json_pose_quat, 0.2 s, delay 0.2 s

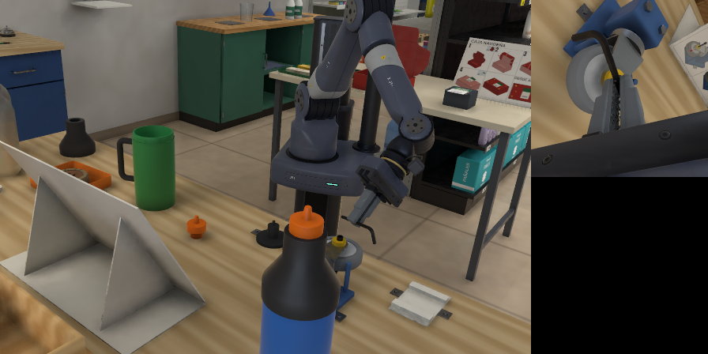R 601 198 944, 61 -41 -68, 42 -57 71, 5. Base. Camera 1564 264 1438, -88 -24 -40, -28 96 5
{"arm": {"position": [0.601, 0.198, 0.944], "rotation": [0.326, 0.856, 0.331, 0.228], "gripper": 0.005}, "base": [0.000, 0.000, 0.000]}

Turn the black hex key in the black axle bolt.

{"arm": {"position": [0.587, 0.132, 0.958], "rotation": [0.432, 0.756, 0.425, 0.247], "gripper": 0.000}}
